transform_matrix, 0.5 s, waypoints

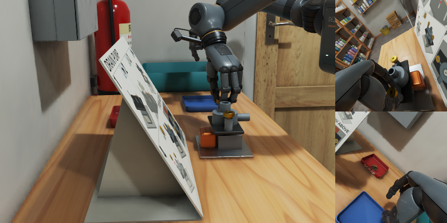R 508 -188 172, -1 0 -100, 100 0 -1, 14, tips 17 26 124, 25 67 125, 6 44 75, -13 40 66. L 554 146 109, -1 -1 -100, 26 -97 1, 20, tips 17 -29 123, 25 -65 125, 6 -66 125, -13 -40 66. Camera 859 1059 341, -18 -95 -27, -98 19 -2
right matrix: -0.003 1.000 -0.006 0.508 1.000 0.003 0.000 -0.188 0.000 -0.006 -1.000 0.172; gripper: 0.014; thumb: 0.017 0.026 0.124; index: 0.025 0.067 0.125; middle: 0.006 0.044 0.075; ring: -0.013 0.040 0.066
left matrix: 0.966 0.259 -0.007 0.554 0.259 -0.966 -0.009 0.146 -0.009 0.007 -1.000 0.109; gripper: 0.020; thumb: 0.017 -0.029 0.123; index: 0.025 -0.065 0.125; middle: 0.006 -0.066 0.125; ring: -0.013 -0.040 0.066

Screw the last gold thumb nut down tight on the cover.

right matrix: -0.003 1.000 -0.006 0.509 1.000 0.003 0.000 -0.190 0.000 -0.006 -1.000 0.172; thumb: 0.017 0.025 0.124; index: 0.025 0.068 0.125; middle: 0.006 0.044 0.074
left matrix: 0.933 -0.361 -0.002 0.556 -0.361 -0.933 -0.008 0.143 0.001 0.008 -1.000 0.109; gripper: 0.003; thumb: 0.018 -0.044 0.119; index: 0.024 -0.056 0.122; middle: 0.006 -0.057 0.121; ring: -0.013 -0.040 0.061
